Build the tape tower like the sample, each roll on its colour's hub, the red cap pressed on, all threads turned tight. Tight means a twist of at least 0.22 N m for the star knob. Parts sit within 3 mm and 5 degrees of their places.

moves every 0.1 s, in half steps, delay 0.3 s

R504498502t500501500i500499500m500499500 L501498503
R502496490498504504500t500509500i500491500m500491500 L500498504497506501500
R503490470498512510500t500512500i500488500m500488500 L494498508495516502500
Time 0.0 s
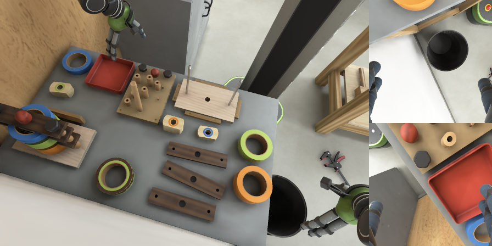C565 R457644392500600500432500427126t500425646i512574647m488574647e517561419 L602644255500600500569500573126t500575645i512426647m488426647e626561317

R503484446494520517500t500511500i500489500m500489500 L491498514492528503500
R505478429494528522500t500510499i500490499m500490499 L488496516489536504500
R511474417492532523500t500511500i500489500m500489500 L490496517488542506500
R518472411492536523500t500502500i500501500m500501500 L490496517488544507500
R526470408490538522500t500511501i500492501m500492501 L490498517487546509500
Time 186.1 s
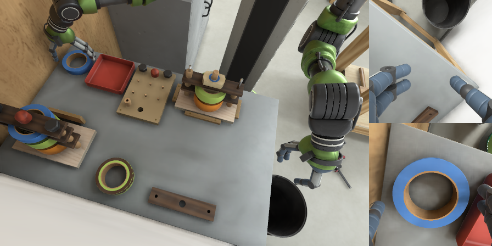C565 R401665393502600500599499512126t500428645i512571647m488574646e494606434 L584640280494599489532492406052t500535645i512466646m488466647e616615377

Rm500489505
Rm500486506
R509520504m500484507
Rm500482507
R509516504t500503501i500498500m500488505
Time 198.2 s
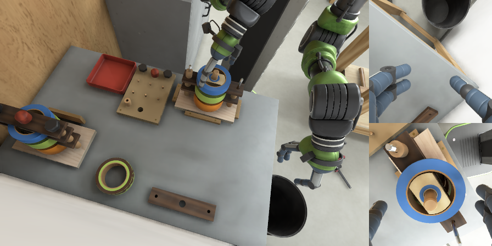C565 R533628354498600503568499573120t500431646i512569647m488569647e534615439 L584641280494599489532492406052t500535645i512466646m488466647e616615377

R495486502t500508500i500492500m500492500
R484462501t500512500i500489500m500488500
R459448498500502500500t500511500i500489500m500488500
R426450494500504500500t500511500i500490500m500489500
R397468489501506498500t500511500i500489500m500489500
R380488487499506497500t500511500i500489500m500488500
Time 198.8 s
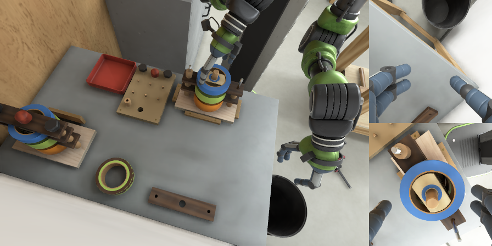C565 R531624354498600503568499573100t500441646i512559647m488558647e534614437 L584641280494599489532492406052t500535645i512466646m488466647e616615377

R371504488499508497500t500511500i500489500m500489500
R368514489498508499500t500511500i500489500m500488500
R369518487500508500500t500511500i500489500m500488500
R371520488500508500500t500511500i500489500m500488500
R371526488500510500500t500512500i500488500m500488500
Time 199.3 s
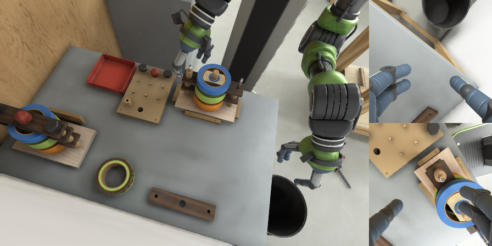C565 R507621351501600503572497570070t500457646i512544647m488543647e529614432 L584641280494599489532492406052t500535645i512466646m488466647e616615377

R374532487498510499500t500512500i500488500m500488500
R377542488498510499500t500506500i500489500m500495500
R382552488498510499500t500506500i500494500m500494500
R390566490498508499500t500504499i500498499m500498499
R402580491498508499500t500509497i500495498m500493498
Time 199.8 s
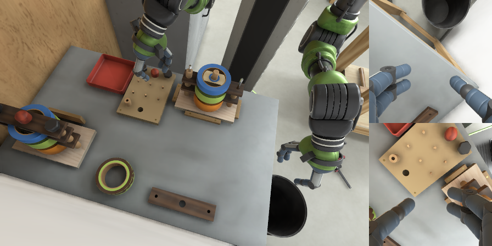C565 R480627347502600503576496565037t500473646i512528647m488527647e521612427 L584641280494599489532492406052t500535645i512466646m488466647e616615377

R421592494498506499500t500501500i500498500m500498500
R443598495500506500500i500499500
R464594496
R480584500
R491564500t500499500
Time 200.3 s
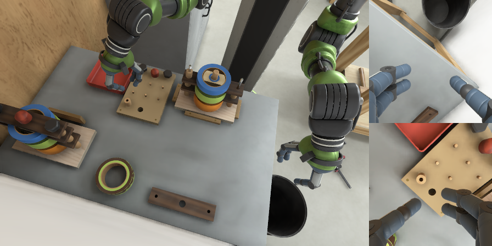C565 R461644345504600503579495560028t500477645i512523646m488523646e516611426 L584641280494599489532492406052t500535645i512466646m488466647e616615377

hold
hold
R501502503
hold
hold
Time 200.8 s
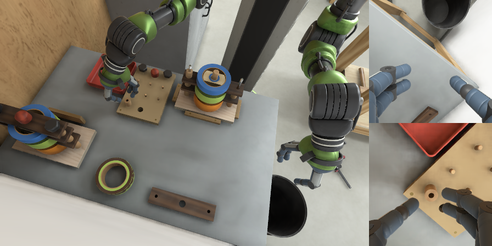C565 R458656345504600503580495560030t500476646i512523646m488523647e515611427 L584641280494599489532492406052t500535645i512466646m488466647e616615377

R502508501
R503520499
R503530499
R503534499
R502532501
R502526501
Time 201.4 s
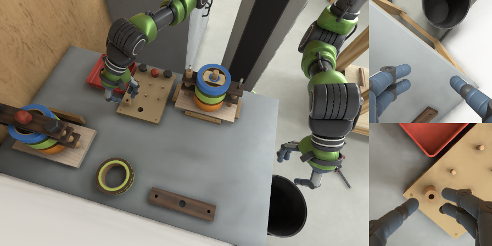C565 R458658345503600503580495560030t500475646i512523646m488523647e516611427 L584641280495599489532492406052t500535645i512466646m488466647e616615377

R501516503
hold
hold
hold
R501500503t500505500i500496500m500496500
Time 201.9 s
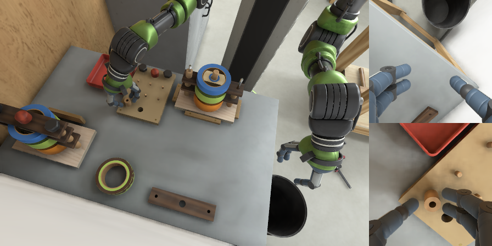C565 R458664344503600503580495560030t500475646i512523646m488523647e516611427 L584641280495599489532492406052t500535645i512466646m488466647e616615377

Rm500495500
R500502500t500505500i500495500m500495500
R500500500t500506500i500495500m500495500
Rt500505500i500495500m500495500
Rt500506500i500495500m500495500
Rt500506500i500495500m500495500
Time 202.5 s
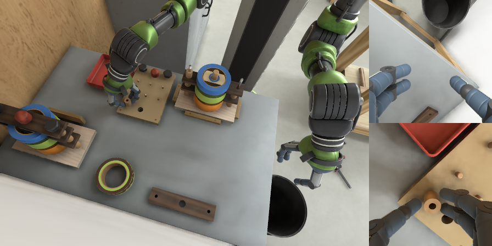C565 R458664345503600503580495560021t500480646i512519646m488519647e516611427 L584641280495599489532492406052t500535645i512466646m488466647e616615377

Rt500501500i500498500m500499500
Rt500508496i500495498m500493497
R501500503t500515492i500489495m500487494
Rt500522489i500484493m500483492
R501494503t500520490
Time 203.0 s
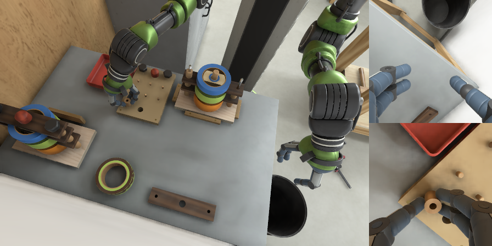C565 R458664344503600503580496560013t500485646i512515647m488515647e516611427 L584641280494599489532492406052t500535645i512466646m488466647e616615377

R501466503t500519491m500483493
R505434503t500518491
R523404502498496499500
R549394503498492499500
R580398504500486500500
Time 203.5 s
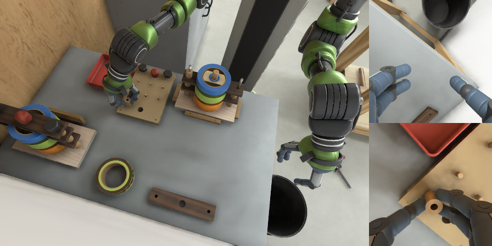C565 R458662345503600503580495560009t500488644i512514646m488514646e516611427 L584641280495599489532492406052t500535645i512466646m488466647e616615377

R603412507500482500500
R621428506500478500500
R630440506500474500500
R634446506500472500500
R634448506501468498500
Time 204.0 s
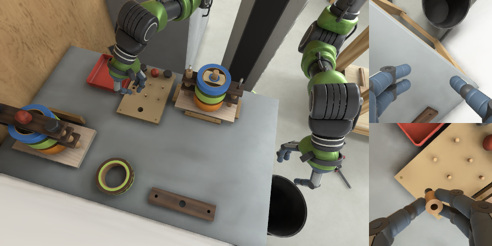C565 R471642345503600502575496566009t500488644i512514646m488514646e521612430 L584641280495599489532492406052t500535645i512466646m488466647e616615377

R634448506501468498500
R634448506501466498500
R637448505501466498500
R637450505501466498500
R636450507501466498500
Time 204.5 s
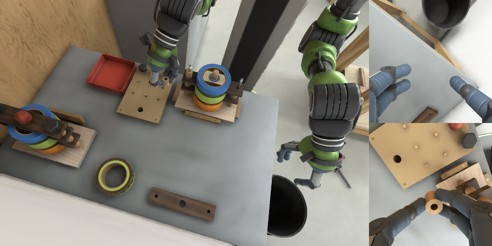C565 R499631346502600503559497580009t500488644i512514646m488514646e527614433 L584641280495599489532492406052t500535645i512466646m488466647e616615377

R634450506500468500500
R634450506501470498500
R634454506501472498500
R630470506501476498500
R621490506499480497500
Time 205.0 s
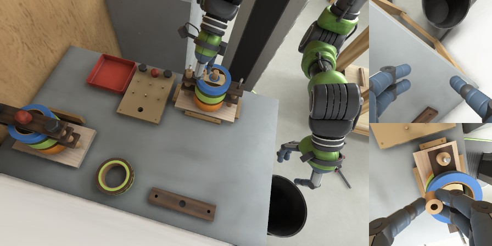C565 R527620347501600503539497592009t500488644i512514646m488514646e533613431 L584641280495599489532492406052t500535645i512466646m488466647e616615377

R592520506499486497500
R560540504
R529538505500496500500
Rt500517492m500482492
hold
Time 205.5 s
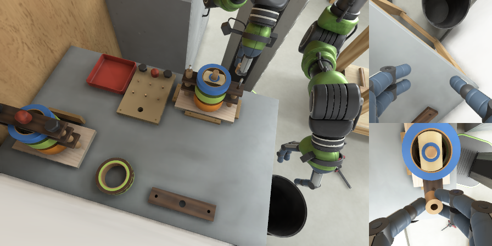C565 R552618347501600504524496597009t500488644i512514646m488514646e538613430 L584641280494599489532492406052t500535645i512466646m488466647e616615377

hold
hold
R499500502
R500504500504500497500
R498508499506500496500
R498510499509500495500
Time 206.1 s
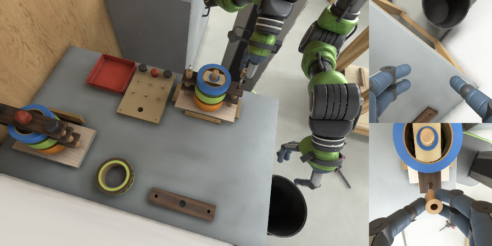C565 R554622347501600504523496597009t500488644i512514646m488514646e538613431 L584641280494599489532492406052t500535645i512466646m488466647e616615377

R498510499508500497500
R500510500
R500510500
R499512502
R501512503
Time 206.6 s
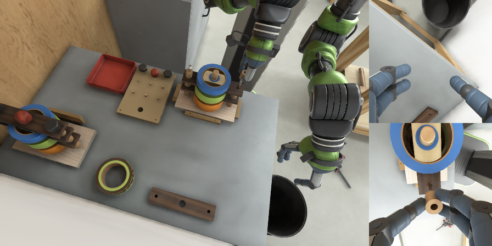C565 R554624347503600509523491597009t500488644i512514646m488514646e538613430 L584641280494599489532492406052t500535645i512466646m488466647e616615377

R500512504
R501512503
R499512502
R499512502
R499512502
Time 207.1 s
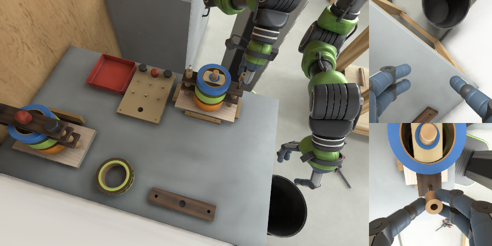C565 R554626347503600509523491597009t500488644i512514646m488514646e537613431 L584641280494599489532492406052t500535645i512466646m488466647e616615377

R501510503t500517493i500484493
R501508503
R501498503
hold
R499492502
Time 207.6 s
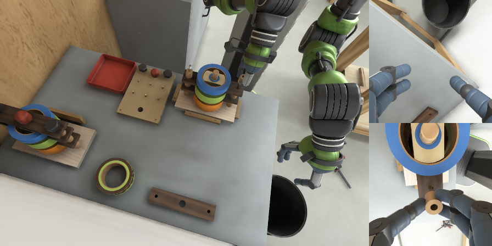C565 R554629347503600509523491597009t500487645i512513646m488514646e537613432 L584641280494599489532492406052t500535645i512466646m488466647e616615377

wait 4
R500500504
hold
hold
R500502504
hold
R499504502
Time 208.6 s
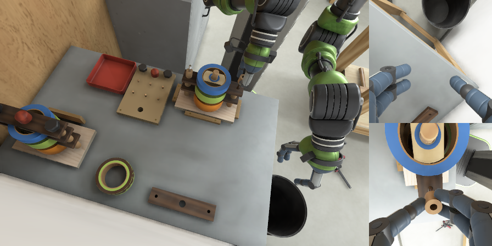C565 R554628347503600509523491597009t500487645i512513646m488514646e537613432 L584641280494599489532492406052t500535645i512466646m488466647e616615377

R499504502
hold
hold
hold
R501516503
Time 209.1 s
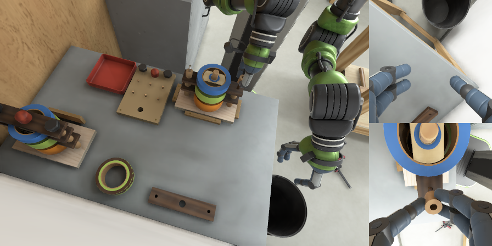C565 R554629347503600509523491597009t500487645i512513646m488514646e537614432 L584641280494599489532492406052t500535645i512466646m488466647e616615377

R501532503
R501542503
R499536502
R499526502
R499518502
R501510503
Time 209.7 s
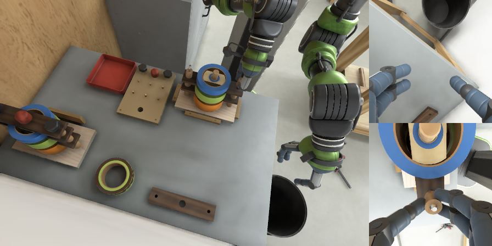C565 R554634347503600509523491597009t500487645i512513646m488514646e536614435 L584641280494599489532492406052t500535645i512466646m488466647e616615377

hold
hold
hold
Rt500513494i500489495m500486494
R499496502t500504498i500496498m500495498
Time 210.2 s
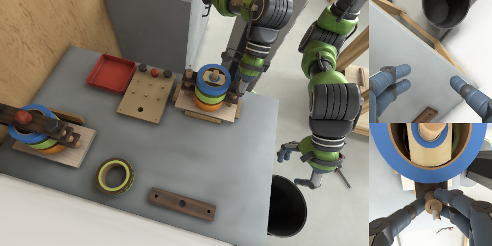C565 R554637347503600509523491597009t500487645i512513646m488514646e536614436 L584641280494599489532492406052t500535645i512466646m488466647e616615377

Rt500499500i500501500m500501500
Rt500498500i500502500m500502500
Rt500497500i500503500m500503500
Rt500496500i500504500m500504500
Rt500493500i500506500m500506500
hold
Rm500503500
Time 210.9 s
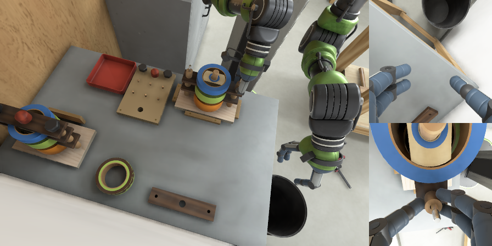C565 R554637347503600509523491597017t500483645i512517646m488517646e536614436 L584641280494599489532492406052t500535645i512466646m488466647e616615377

R501486503 Lt500508500i500492500m500492500
R501458503 Lt500516500i500484500m500484500
R492428507 L487500500500502500500t500517500i500483500m500483500
R476406518498502499500 L461506493500506500500
R451410534498508499500 L428512484503512499500
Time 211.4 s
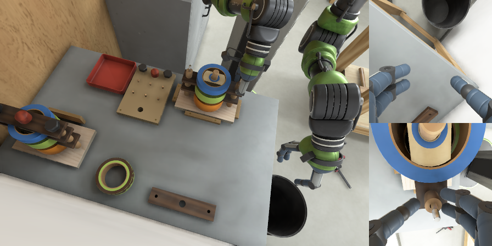C565 R554635347503600509523491597027t500477645i512522646m488522647e536614435 L584641280494599489532492406064t500541645i512460647m488460647e616615377

R421436551496514500500 L398516476504518497500
R398472567493522501500 L380518474505524498500
R384500576491526500500 L370520472505530498500
R383514580490530502500 L366520470506534496500
R385520580489532504500 L366520470506536496500
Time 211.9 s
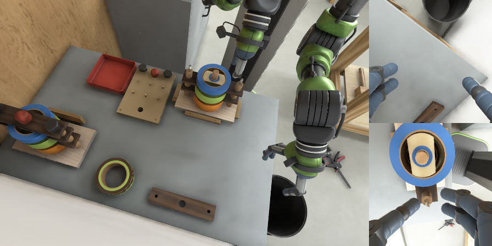C565 R543620353504600506529493595027t500477645i512522646m488522647e534614436 L570643276495600492523493403087t500553645i512448647m488448647e611613370

R386522577488534506500 L366520470506538496500
R386524577488536506500 L366522470506538496500
R387526575488536506500 L367522468506536496500
R387530575488534506500 L369522469504534495500
R393538571490530506500 L377520471504530497500
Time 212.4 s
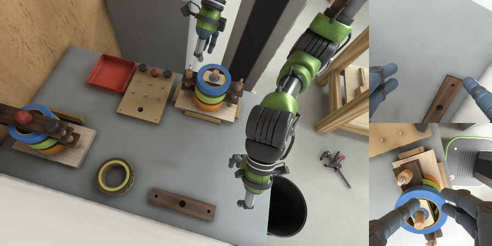C565 R519624369503600497550501586027t500477645i512522646m488522647e532616458 L542648270497600498498498400087t500553645i512448647m488448647e596606356

R404550563493526506500 L390516475504524497500
R424562553495520506500 L411512478503518499500
R450568536496514505500 L431510483500512500500
R475558521 L454506489
R491538509 L476502495
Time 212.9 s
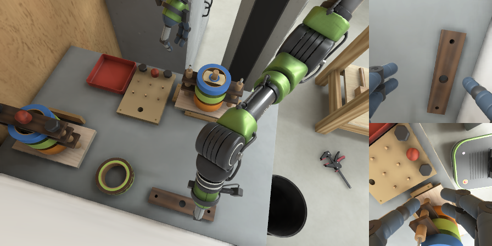C565 R497633383499600490567508573027t500477645i512522646m488522647e541613474 L517653264501600502477502403087t500553645i512448647m488448647e579592343

R498516504 L489500499
hold
hold
hold
hold
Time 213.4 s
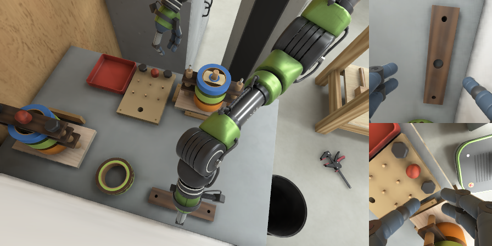C565 R493640385497599489570510571027t500477645i512522646m488522647e544611478 L510654262500600502475502403087t500553645i512448647m488448647e575587340

hold
hold
R503498499
hold
hold
R502500501
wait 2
R502502501 L502502501
R502516501e497518496 L502514501e499514497
R502534501e497536496 L502532501e499532497
R501548503e499552497 L504546502e499548497
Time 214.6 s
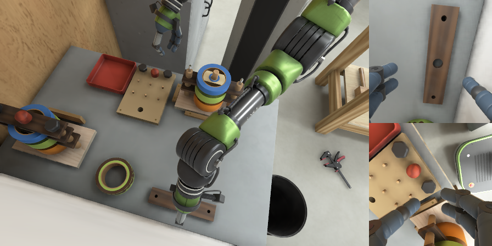C565 R493640385497599489570510571027t500477645i512522646m488522647e544611478 L510654262500600502475502403087t500553645i512448647m488448647e575587340

R501550503e497556496 L502550501e499552497
R502540501e497546496 L502540501e499542497
R502524501
L501506503500502500500
hold
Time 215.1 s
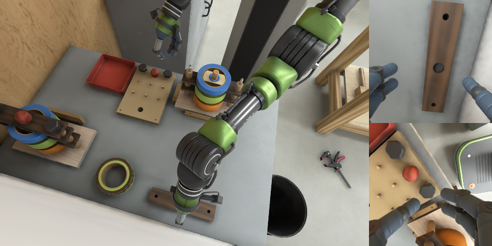C565 R493648385497599489570510571027t500477645i512522646m488522647e544620478 L510662262500600502475502403087t500553645i512448647m488448647e575595340

hold
hold
L502500501
L502508501500498500500
L502518501
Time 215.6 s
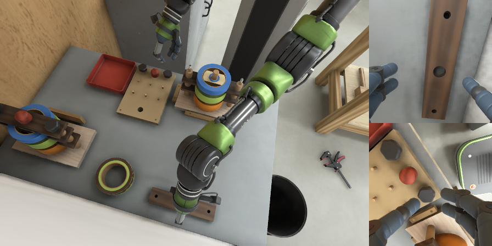C565 R493650385497599489570510571027t500477645i512522646m488522647e544621478 L510664262500600502474502403087t500553645i512448647m488448647e575597340

L502526501
L502530501
L502528501
L504524502
L502516501
hold
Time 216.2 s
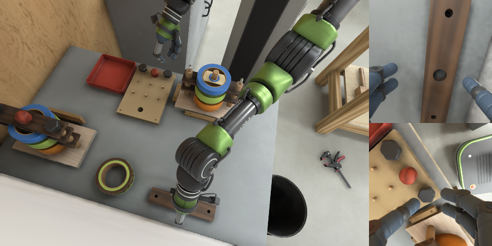C565 R493650385497599489570510571027t500477645i512522646m488522647e544621478 L510668262501600502475502403087t500553645i512448647m488448647e574595339

L502500501
hold
hold
hold
L501500503t500494500i500505500m500505500
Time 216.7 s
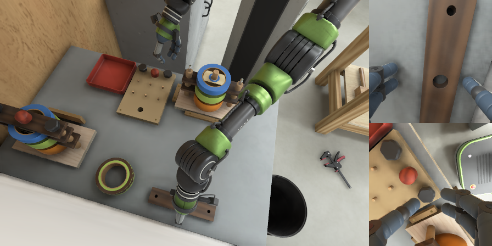C565 R493650385497599489570510571027t500477645i512522646m488522647e544621478 L510671262501600502475502403087t500553645i512448647m488448647e573594339

hold
Lt500494500i500505500m500505500
L502498501t500494500i500505500m500505500
Lt500494500i500505500m500505500
Lt500494500i500505500m500505500
Lt500494500i500505500m500505500
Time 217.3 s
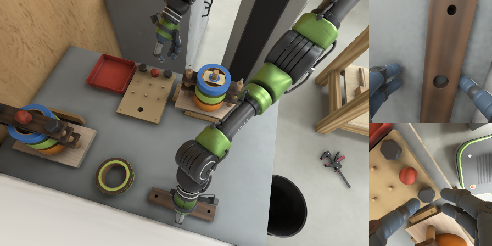C565 R493650385497599489570510571027t500477645i512522646m488522647e544621478 L510671262501600502475502403076t500546645i512453646m488453647e573594339

Lt500495500i500505500m500505500
Lt500495500i500505500m500505500
Lt500495500i500505500m500505500
Lt500495500i500505500m500505500
Lt500495500i500505500m500505500
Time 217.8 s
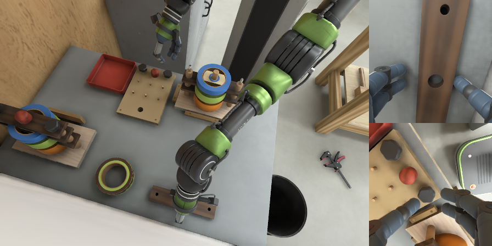C565 R493650385497599489570510571027t500477645i512522646m488522647e544621478 L510671262501600502475502403061t500539645i512460646m488460647e573594338

Lt500495500i500505500m500505500
Lt500495500i500505500m500505500
Lt500495500i500505500m500505500
Lt500495500i500505500m500505500
Lt500499500i500501500m500501500
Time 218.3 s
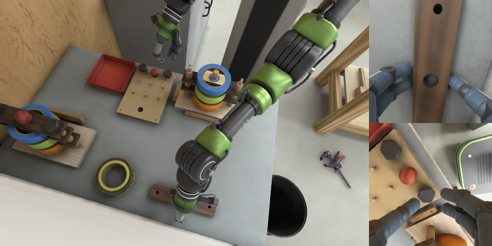C565 R493650385497599489570510571027t500477645i512522646m488522647e544621478 L510671262501600502475502403048t500532645i512467647m488467647e573594338

Lt500490497i500508498m500508498
Lt500479493i500516496m500516496
Lt500472489i500522493m500522493
Li500522494
Li500523494m500523494
Lt500474491
hold
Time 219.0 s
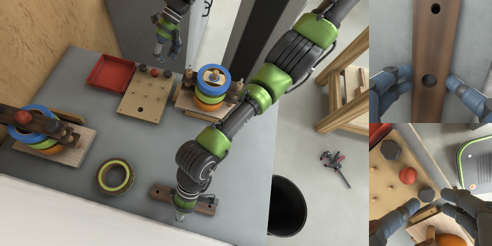C565 R493650385497599489570510571027t500477645i512522646m488522647e544621478 L510671262501600502475502403042t500528644i512469646m488469646e573594338

hold
R502496501 L502496501
R502488501e497490496 L502488501e497486496
R502474501e497478496 L502474501e497472496
R501460503e499462497 L501458503e497456496
R501446503e497452496 L501446503e498450499
R501436503e496450494 L503434504e502448501
R502434501e496448494 L503432504e502448501
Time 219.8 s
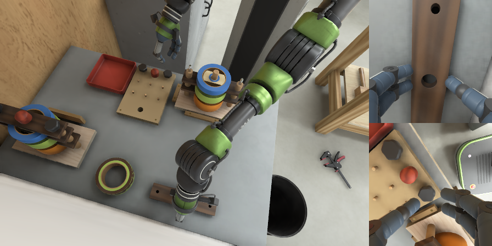C565 R493648385497599489570510571027t500477645i512522646m488522647e544618478 L510669262501600502475502403042t500528644i512469646m488469646e573591338

R502438501e496448494 L504436502e500444500
R502444501e497446496 L502442501e499442497
R502446501e499448497 L502444501e497442496
R502448501e499448497 L502446501e497442496
R501446503e499448497 L503446504e499444497
